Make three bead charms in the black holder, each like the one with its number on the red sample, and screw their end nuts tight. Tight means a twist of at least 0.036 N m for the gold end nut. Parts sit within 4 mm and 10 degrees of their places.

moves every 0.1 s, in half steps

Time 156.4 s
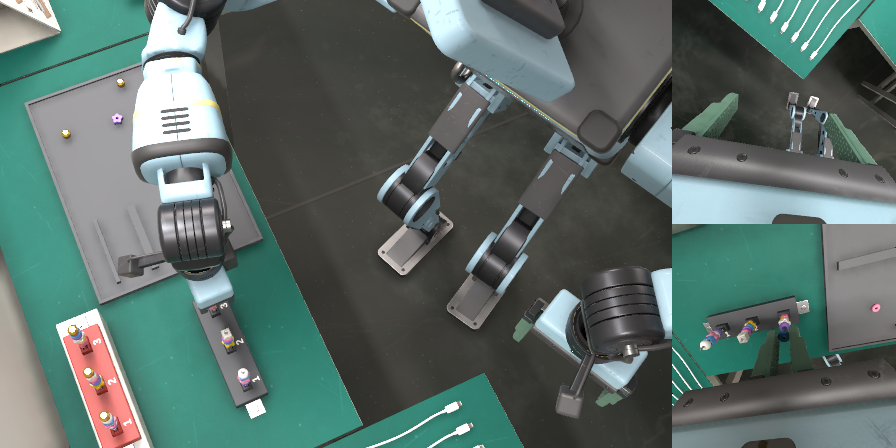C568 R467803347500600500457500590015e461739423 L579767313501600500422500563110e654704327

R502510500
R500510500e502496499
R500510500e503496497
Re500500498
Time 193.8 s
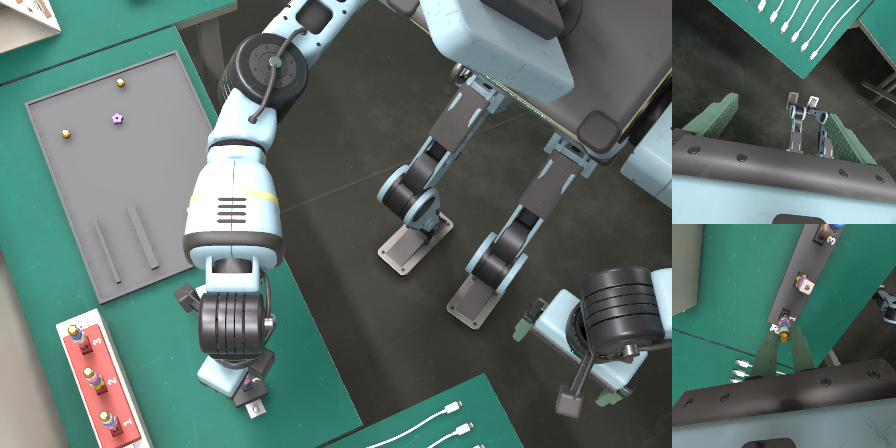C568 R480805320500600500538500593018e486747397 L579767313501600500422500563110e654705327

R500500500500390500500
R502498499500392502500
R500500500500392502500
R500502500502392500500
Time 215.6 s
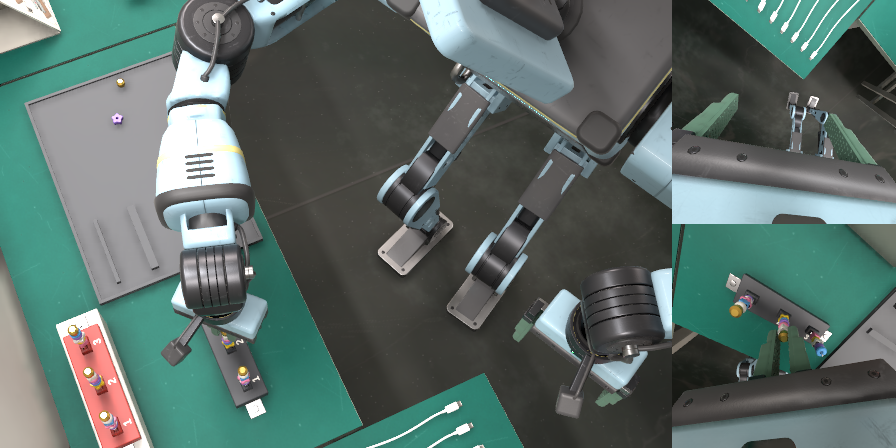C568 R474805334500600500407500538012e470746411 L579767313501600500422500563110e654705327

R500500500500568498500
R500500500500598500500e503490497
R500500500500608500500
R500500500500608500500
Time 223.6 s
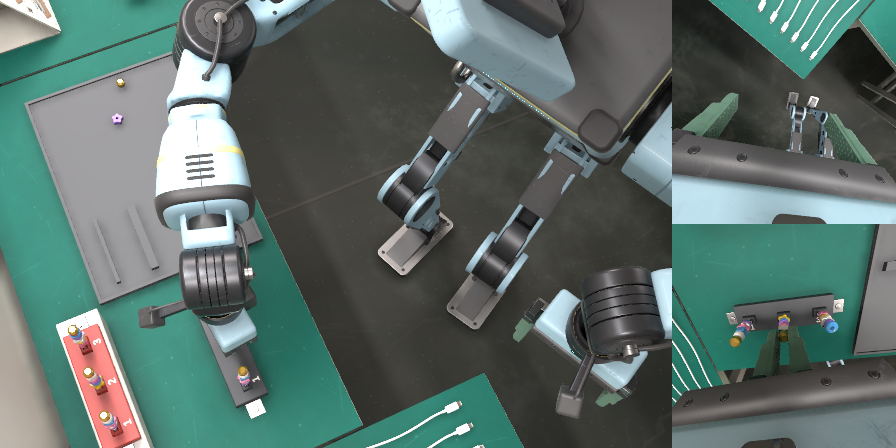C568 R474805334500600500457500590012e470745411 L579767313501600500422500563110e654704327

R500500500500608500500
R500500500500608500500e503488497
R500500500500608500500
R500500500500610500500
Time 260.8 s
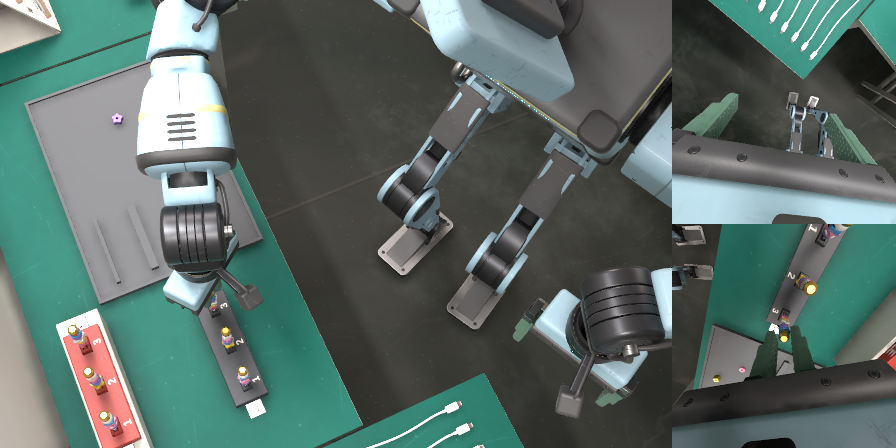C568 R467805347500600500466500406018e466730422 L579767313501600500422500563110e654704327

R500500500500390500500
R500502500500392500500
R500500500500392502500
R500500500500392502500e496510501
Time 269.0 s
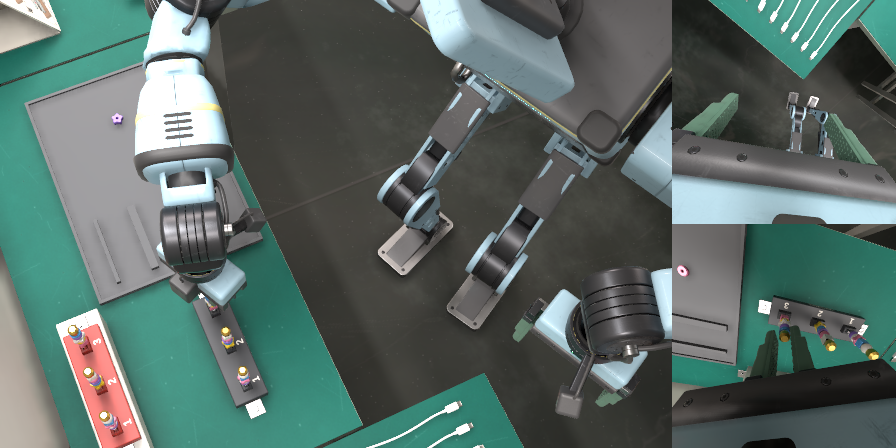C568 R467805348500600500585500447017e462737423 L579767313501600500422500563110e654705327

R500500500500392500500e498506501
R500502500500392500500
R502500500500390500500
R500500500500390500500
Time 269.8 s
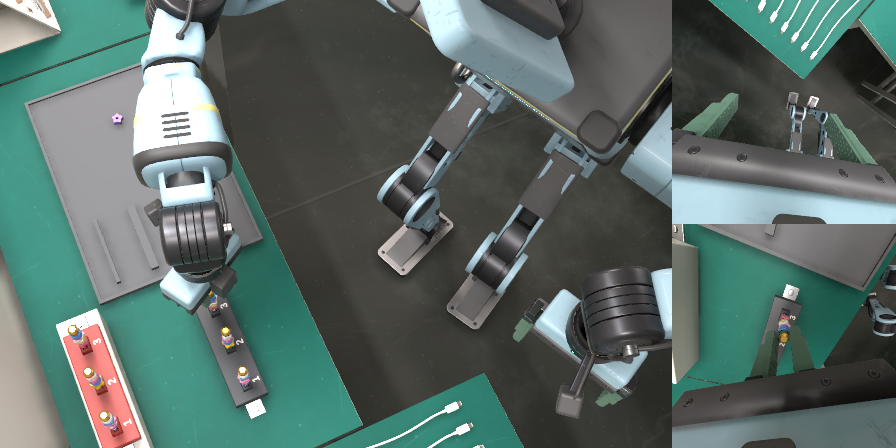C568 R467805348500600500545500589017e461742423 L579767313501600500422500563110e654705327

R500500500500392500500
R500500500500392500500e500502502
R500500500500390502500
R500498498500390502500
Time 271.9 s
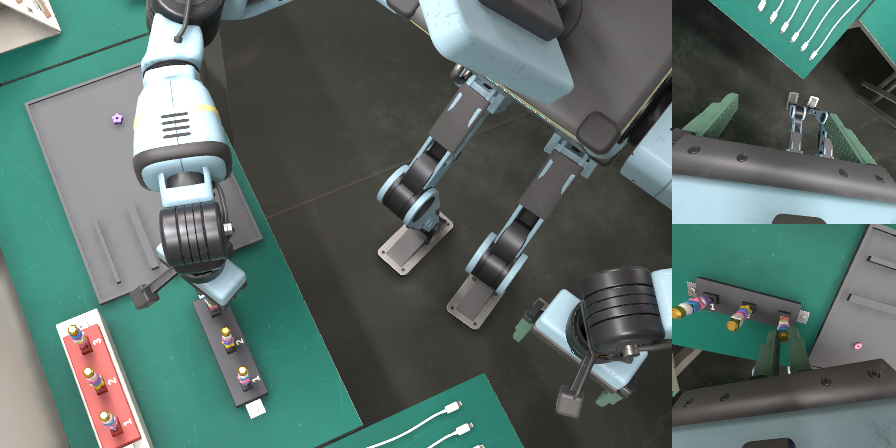C568 R467805348500600500427500568012e460744424 L579767313501600500422500563110e654705327

R500500500500608500500
R500500500500608500500e503490497
R500500500500608500500
R500500500500610500500
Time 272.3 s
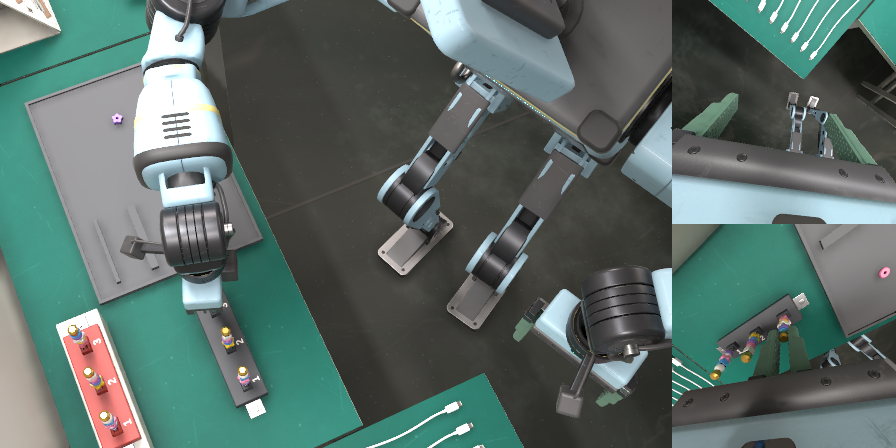C568 R467805348500600500490500600012e461743423 L579767313501600500422500563110e654704327

R500502500500610500500e502488500 Le500502500
R500500500500608500500
R500500500500608500500
R500500500498608500500
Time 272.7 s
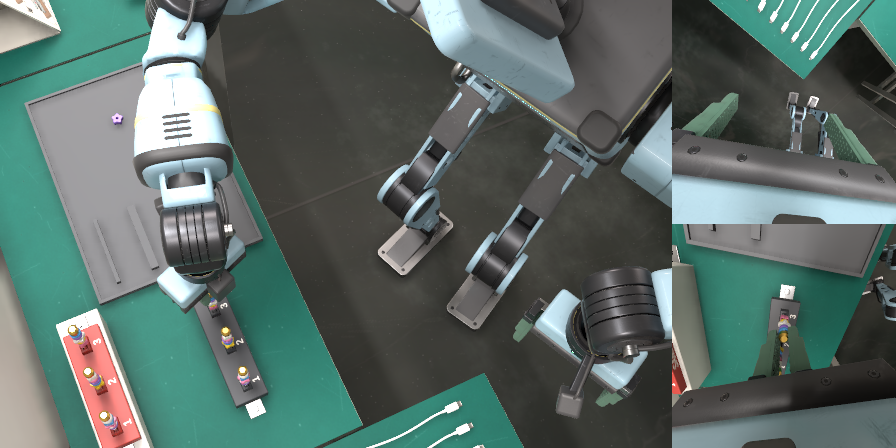C568 R467805348500600500574500567012e461741423 L579767313501600500422500563110e654705327

R500500500498608500500
R500500500500608500500e505486497
R500500500500610500500
R500500500500610500500
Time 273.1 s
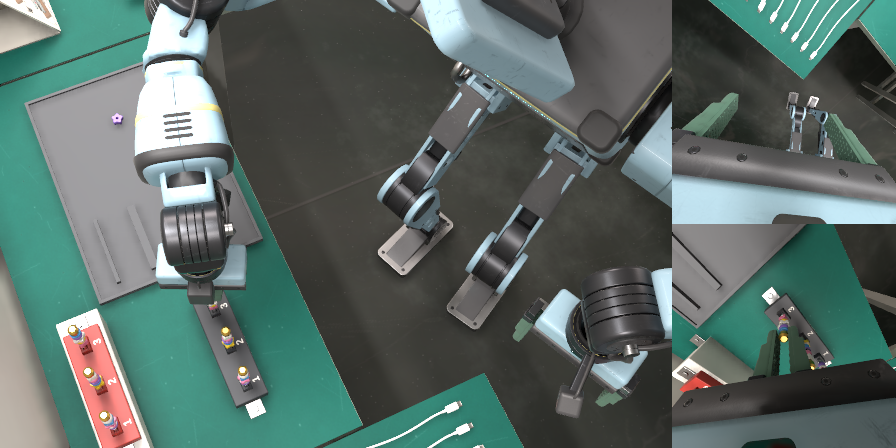C568 R467805347500600500599500490012e462738423 L579767313501600500422500563110e654704327

R500500500500608500500e507484498
R498500500500608500500
R500500500500608500500
R500500500500608500500
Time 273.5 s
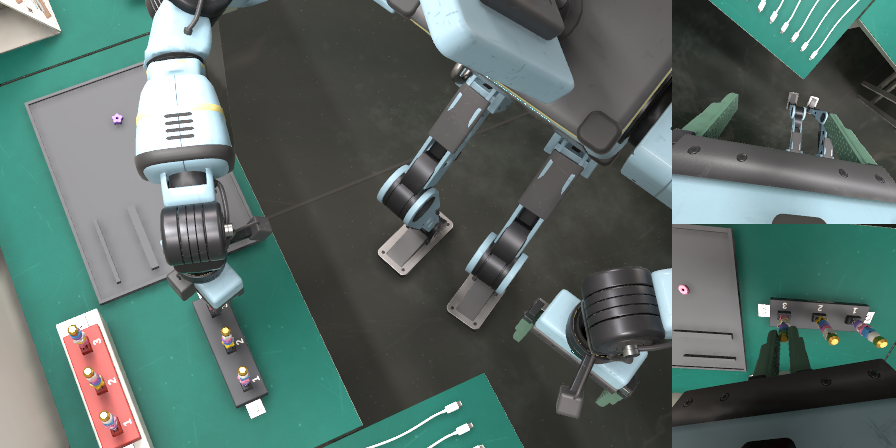C568 R467805347500600500560500420012e463735423 L579767313501600500422500563110e654705327

R500500500500608500500
R500500500500608500500e509482496
R500500500500608500500
R500500500499610498500
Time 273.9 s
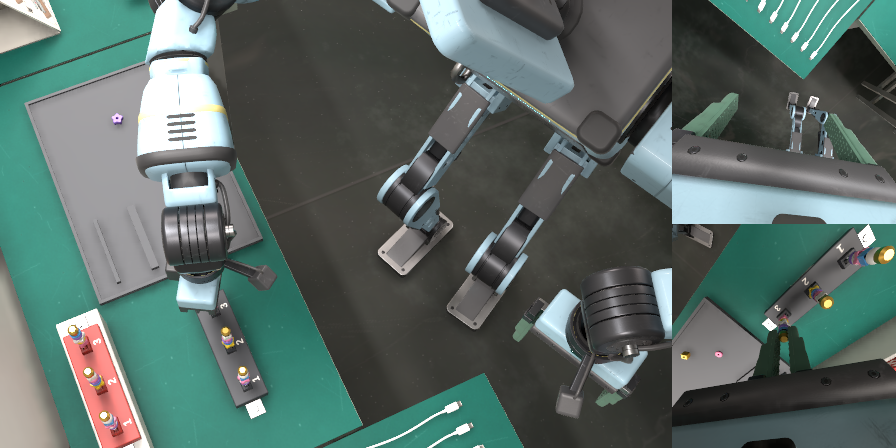C568 R467806348500600500482500402012e465732422 L579767313501600500422500563110e654705327

R500500500498610500500
R500500500500608500500e512480493
R500500500500602500500
R498500500500592500500
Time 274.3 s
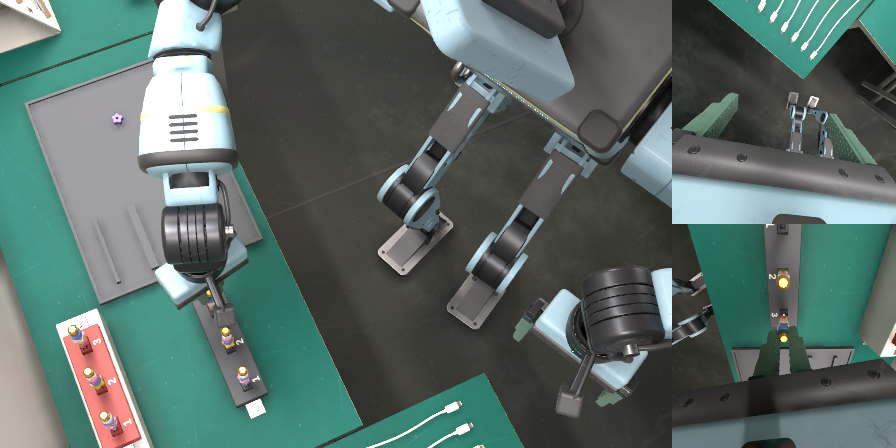C568 R467805348500600500416500446012e467728421 L579767313501600500422500563110e654704327

R498500500500564500500
R500500500500530500500
hold
hold
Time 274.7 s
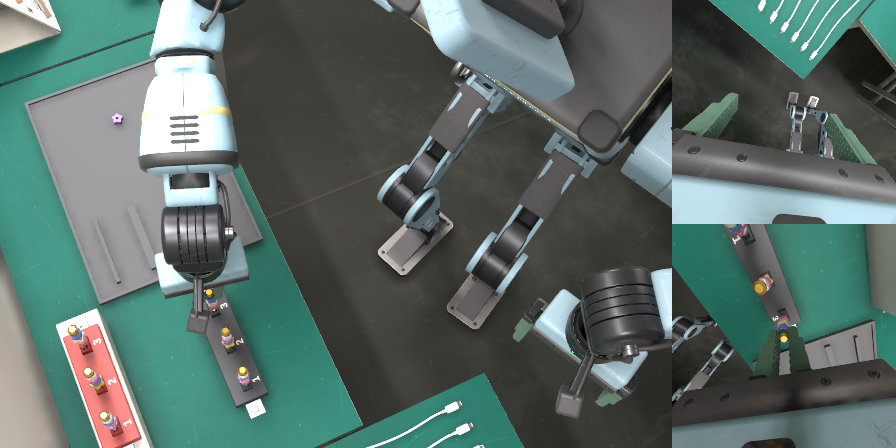C568 R467806348500600500404500473012e468727420 L579767313501600500422500563110e654705327

R498500500500498500510
R498500500500498500505
R500500500
hold
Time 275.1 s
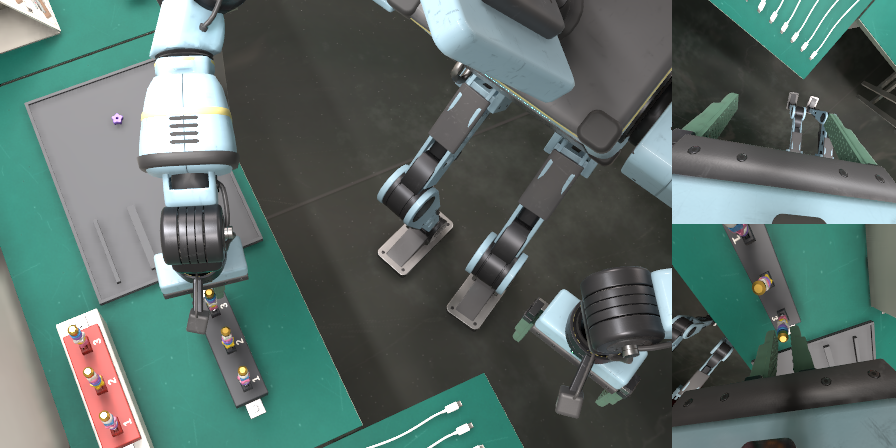C568 R467806347500600500404500473017e468727420 L579767313501600500422500563110e654705327

R500500500500494500500
R500500500500454500500
R500500500500412500500
R500500500500396500500
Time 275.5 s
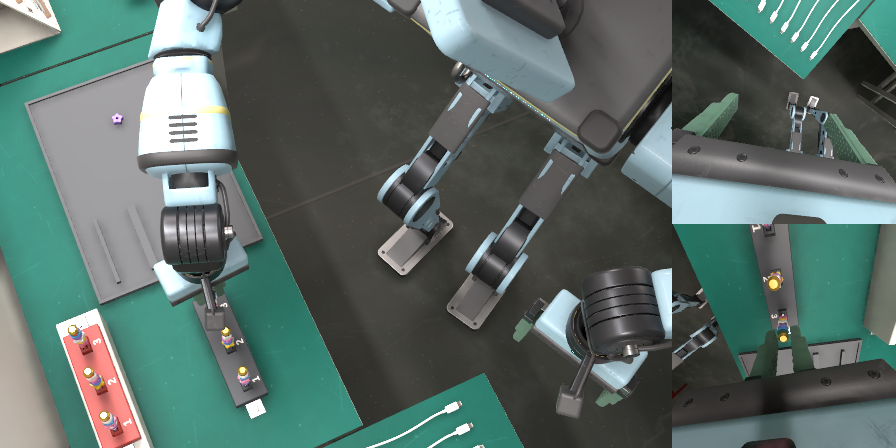C568 R467805347500600500419500442017e466729421 L579767313501600500422500563110e654705327

R500500500500392500500e493512504
R500500500500390500500
R502500500500392500500
R500500500500392500500
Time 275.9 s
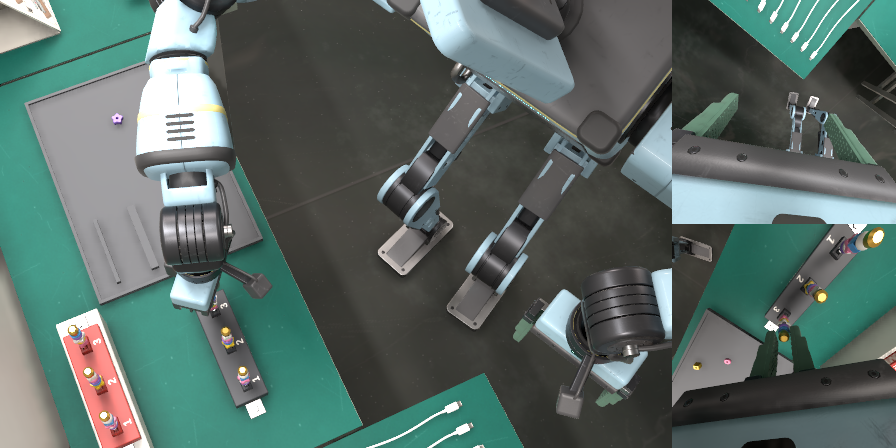C568 R467805347500600500488500401017e464732422 L579767313501600500422500563110e654705327

R500500500500390502500
R500502500500392502500
R500500500500392500500e496510501
R500500500500392500500
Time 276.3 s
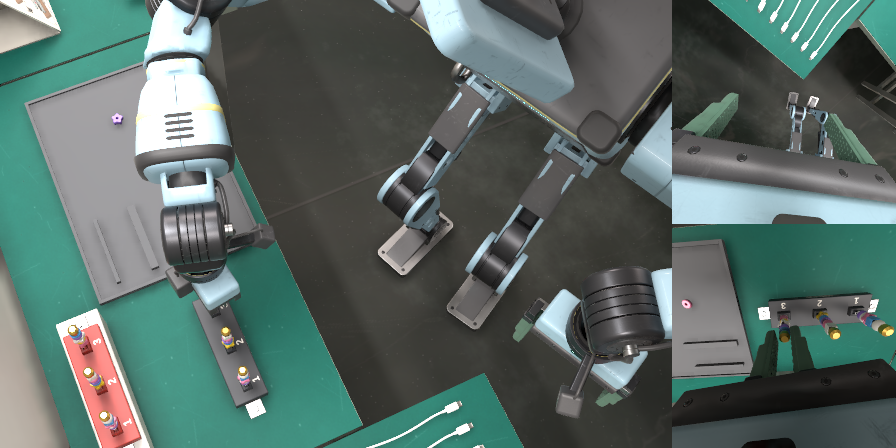C568 R467806348500600500557500418017e463736423 L579767313501600500422500563110e654705327

R500500500500392500500
R500502500500390500500
R500500500500390500500
R500500500500392502500e498506501
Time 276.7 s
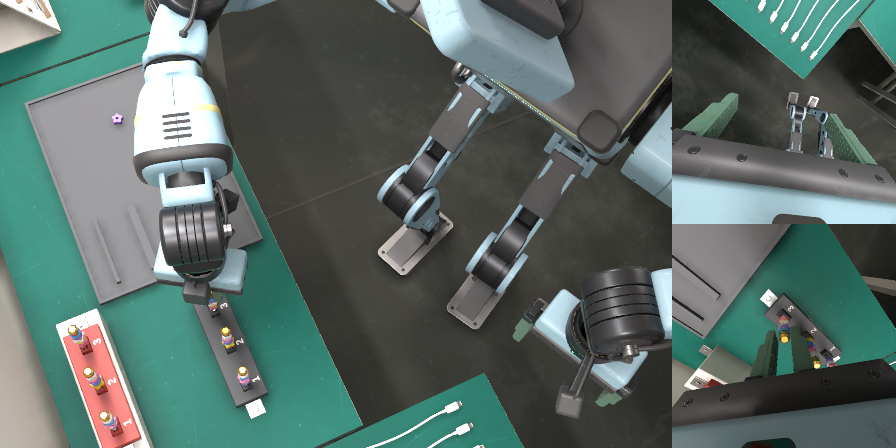C568 R467806348500600500599500487017e462739423 L579767313501600500422500563110e654705327

R500500500500392502500
R500500500500392500500
R500500500500392500500
R500500500500392500500
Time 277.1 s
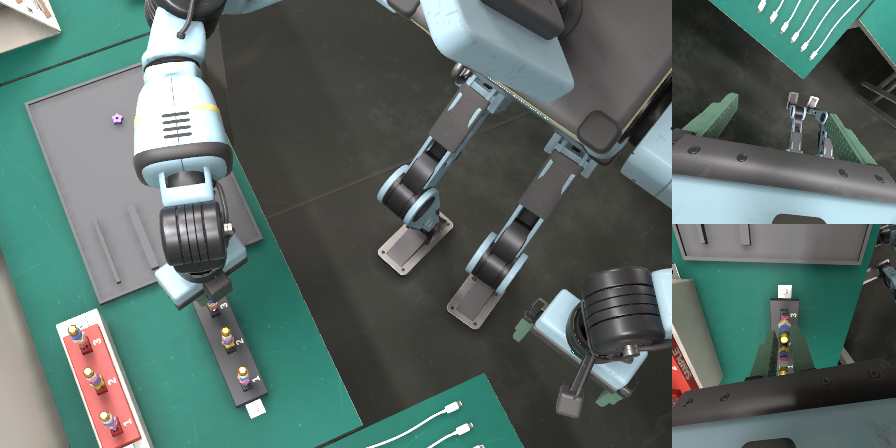C568 R467805348500600500577500564017e461741424 L579767313501600500422500563110e654705327

R502500500500390500500e499508498
R500502500500390500500
R500500500500392500500
R500500500500392502500e499506498
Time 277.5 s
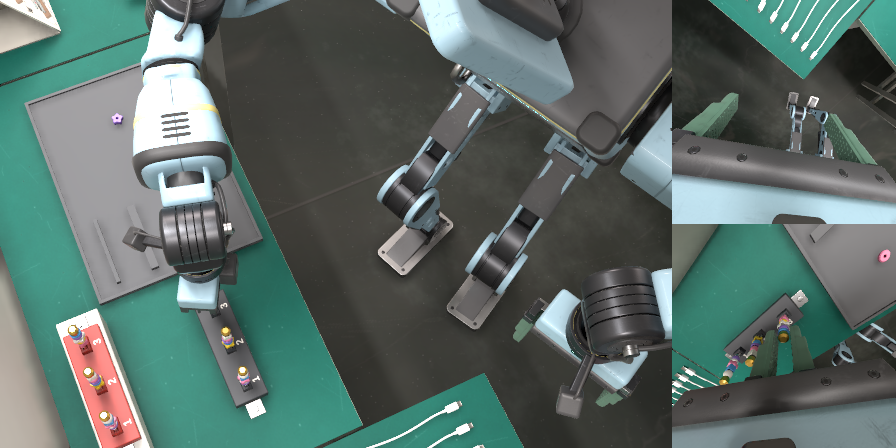C568 R467806348500600500494500600017e460744424 L579767313501600500422500563110e654705327

R500500500500392502500
R500500500500392500500
R500502500502392500500
R500500500500402500500e500500500
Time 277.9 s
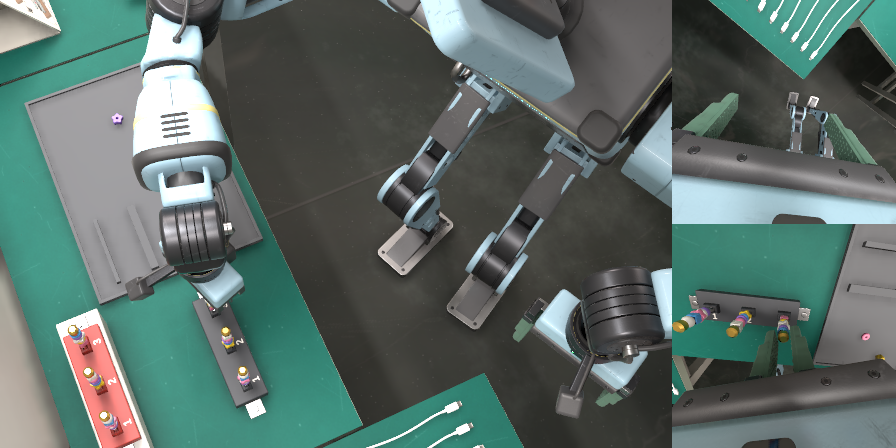C568 R467805348500600500422500563017e460745424 L579767313501600500422500563110e654705327

R500500500500418500500
R500498500500452502500
hold
hold
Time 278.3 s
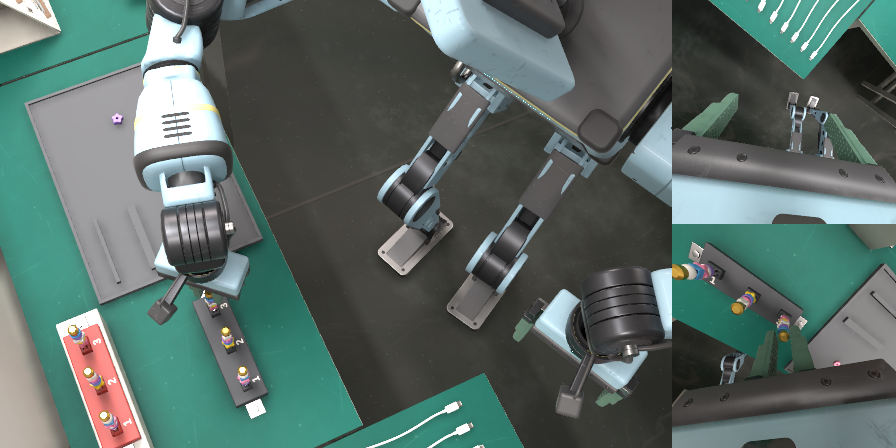C568 R467805348500600500404500529017e460745424 L579767313501600500422500563110e654704327

R500500500500500500493
hold
hold
R500500500500502500495
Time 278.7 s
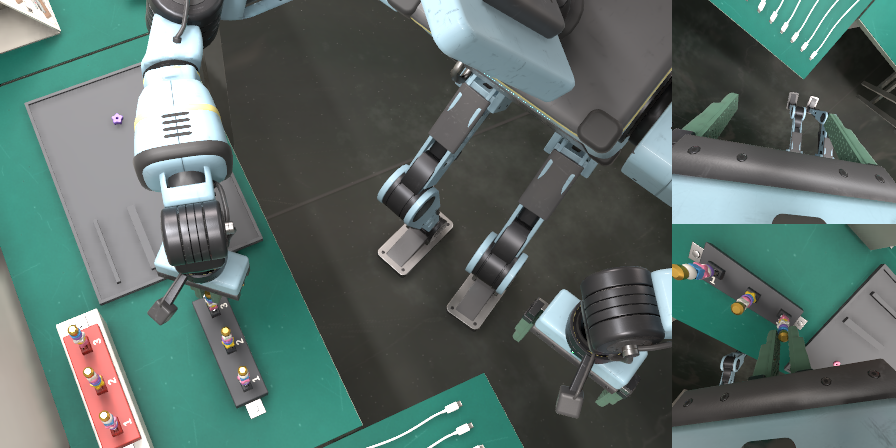C568 R467805348500600500404500529013e460745424 L579767313501600500422500563110e654704327

hold
hold
R500500500500506500500
R500500500500546498500
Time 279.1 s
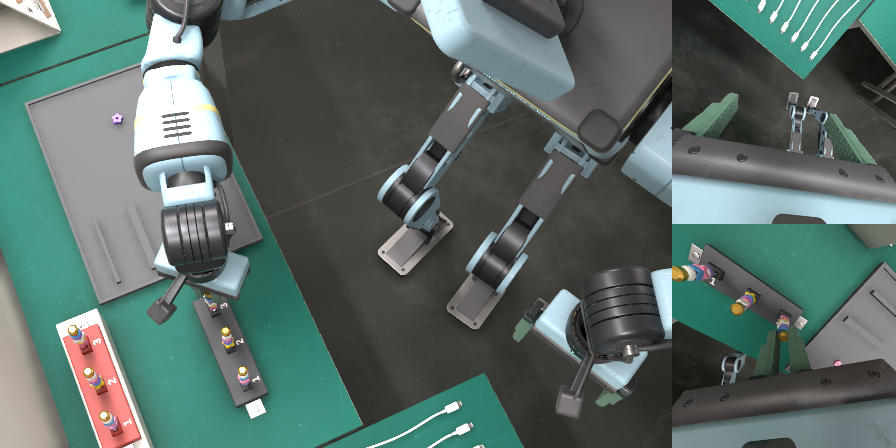C568 R467805348500600500405500531012e460745424 L579767313501600500422500563110e654704327

R500500500500588498500
R500500500500604500500
R500502500500606500500
R500502500500608500500e502488499
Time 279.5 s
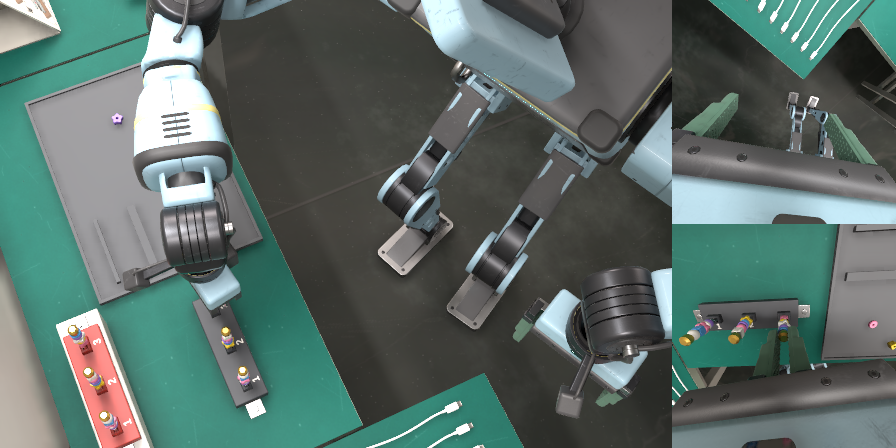C568 R467805348500600500450500587012e460745424 L579767313501600500422500563110e654704327

R500500500500610500500
R500502500500610500500
R500500500500608500500
R500500500500608500500e504488501
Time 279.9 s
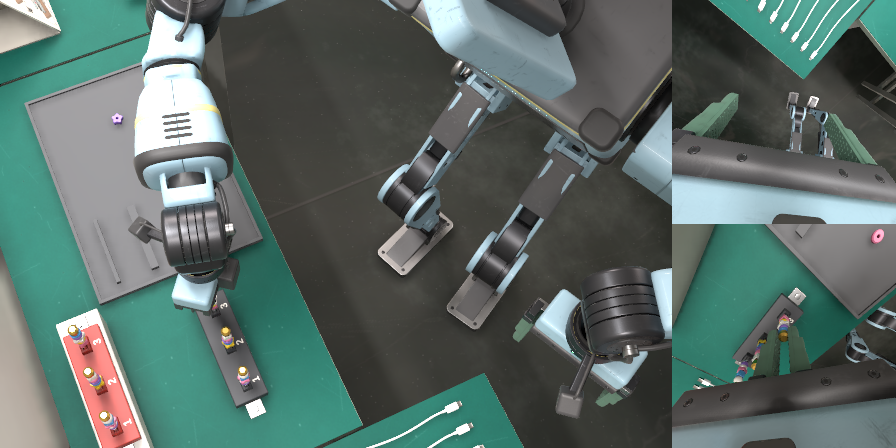C568 R467805348500600500531500595012e461743423 L579767313501600500422500563110e654704327

R498500500498608500500
R500500500500608500500
R500500500500608500500
R500502500500608500500e504486499
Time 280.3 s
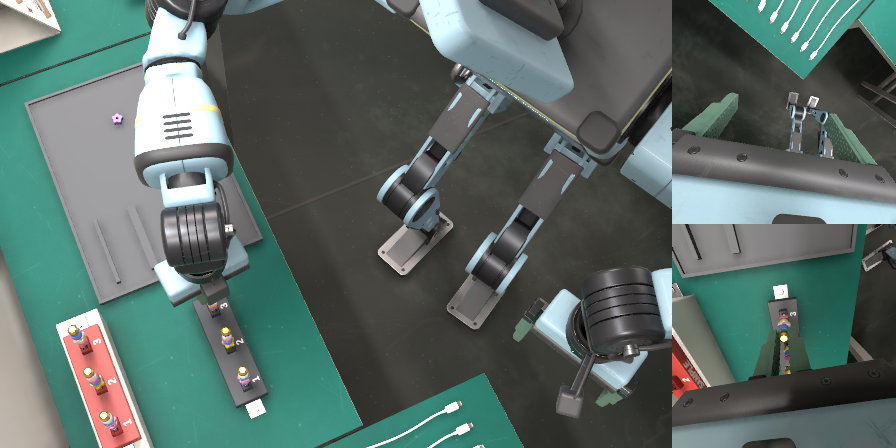C568 R467805347500600500591500542012e461740423 L579767313500600500422500563110e654705327

R500500500498610500500
R500500500500610500500
R498500500500608500500
R500500500500608500500e506482499
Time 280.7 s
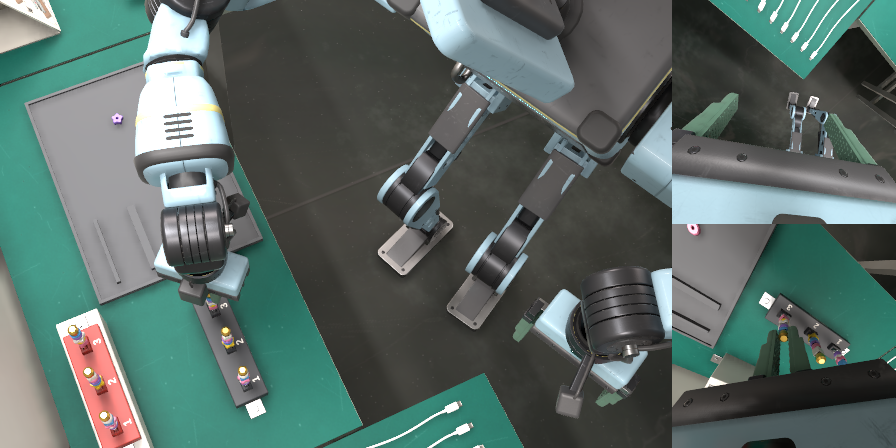C568 R467805347500600500592500462012e462738423 L579767313501600500422500563110e654705327

R500500500500610500500
R500500500500610500500
R500500500500610500500
R500500500500608500500
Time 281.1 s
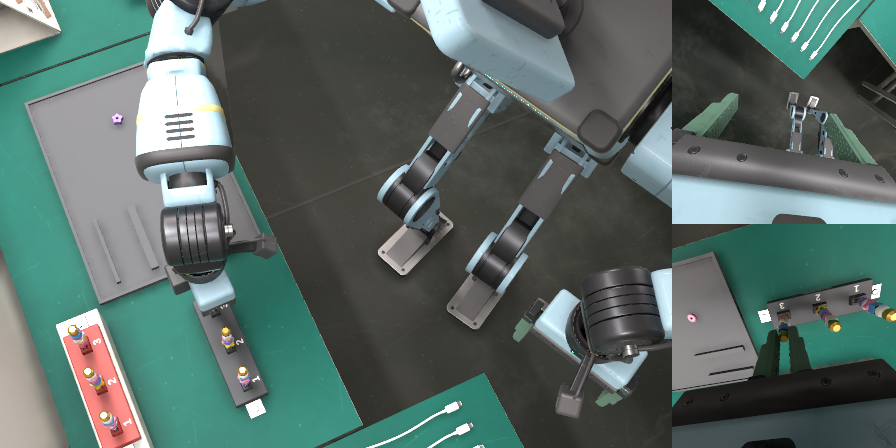C568 R467805347500600500534500406013e463735422 L579767313501600500422500563110e654705327

R500500500498608500500e507484498
R500500500498610500500
R500500500500610498500
R500500500500608498500
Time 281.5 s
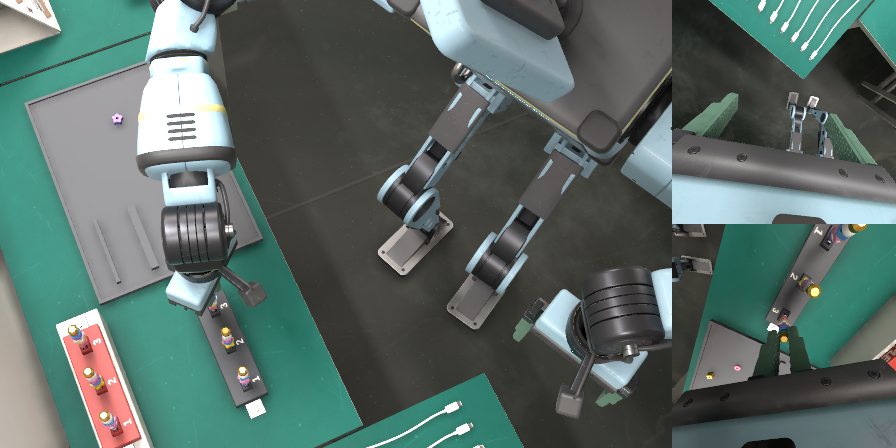C568 R467806347500600500453500412013e465732422 L579767313501600500422500563110e654705327

R500500500500606500500e513476497
R500500500500598500500
R500500500500582500500
R500500500500548500500
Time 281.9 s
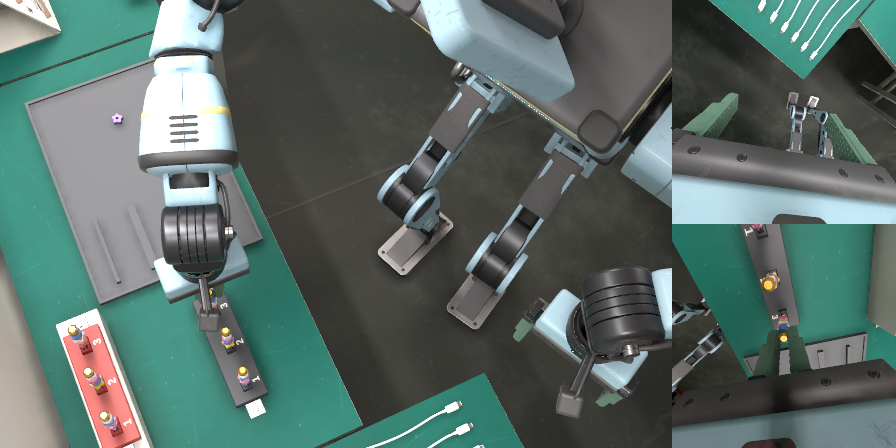C568 R467806348500600500406500465013e467728421 L579767313501600500422500563110e654705327

R498500500500518500500
hold
hold
R500500500500500500510
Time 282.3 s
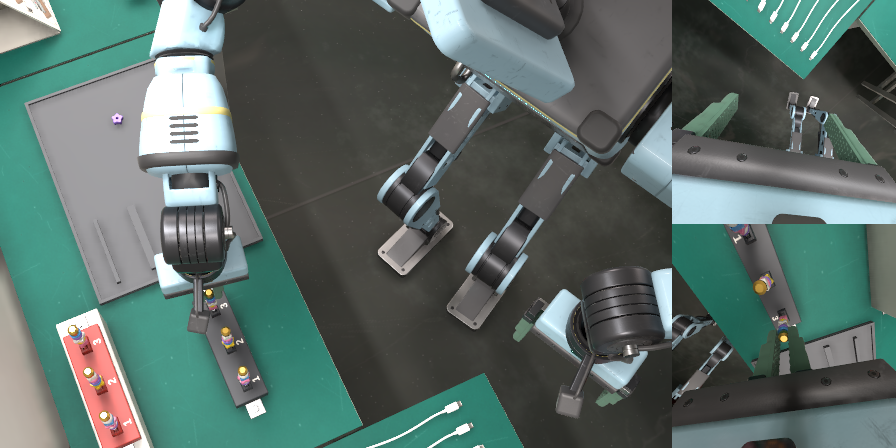C568 R467806348500600500404500472012e468727421 L579767313501600500422500563110e654705327

R500500500500500500508
hold
hold
R500496500
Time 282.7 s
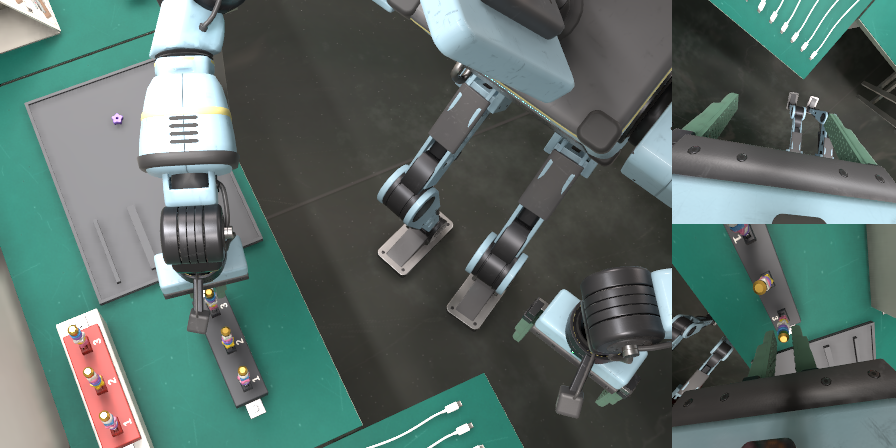C568 R467806348500600500404500472020e468727421 L579767313501600500422500563110e654705327

R500482500
R499466504500496500510
R499454520500486500500
R501450539500476500500
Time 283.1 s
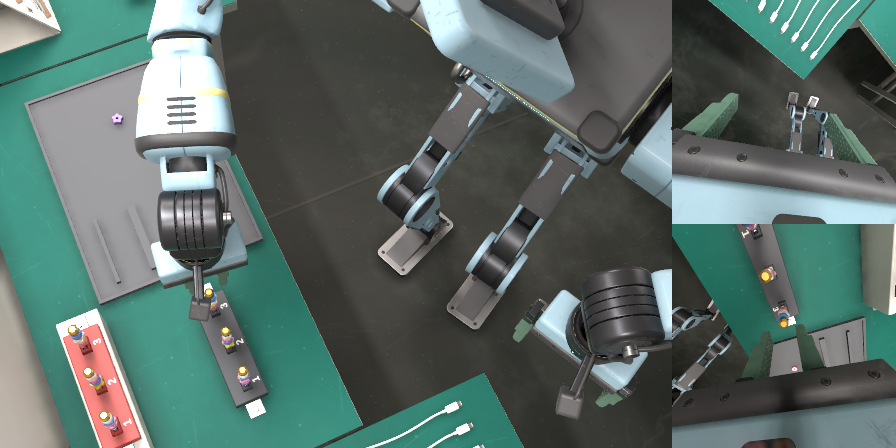C568 R467799349500600500405500467030e467724423 L579767313501600500422500563110e654705327

R499458553500470500500
R498474559500468500500e473488559
R498482559500468500500e468502562
R498484559502468500500e471506561
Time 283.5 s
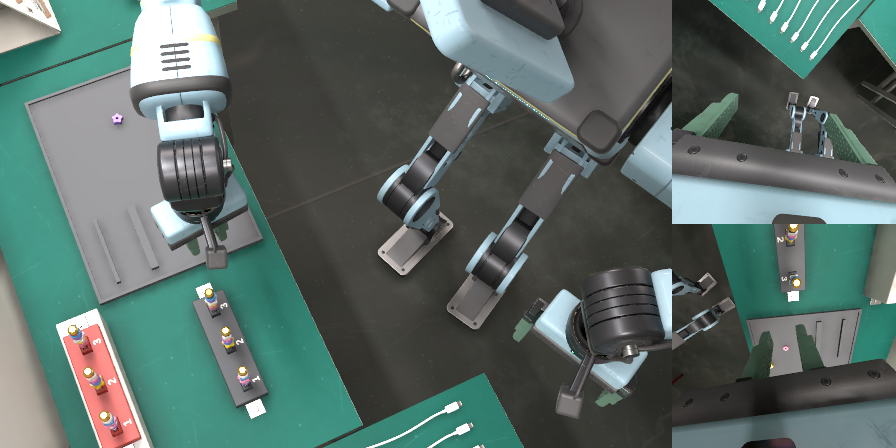C568 R467792362500600500416500446030e461721437 L579767313501600500422500563110e654705327

R499484562502470500500e470512563
R499484564500472498500e472516565
R499488555500478498500
R498490541502486500500
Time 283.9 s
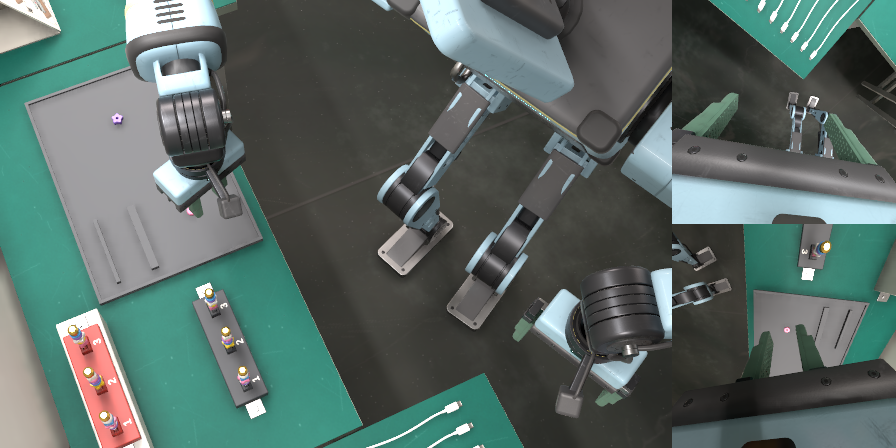C568 R467789375500600499429500430030e456723450 L579767313501600500422500563110e654705327

R499494520502494500500
R501500506
hold
R500500500500500500500
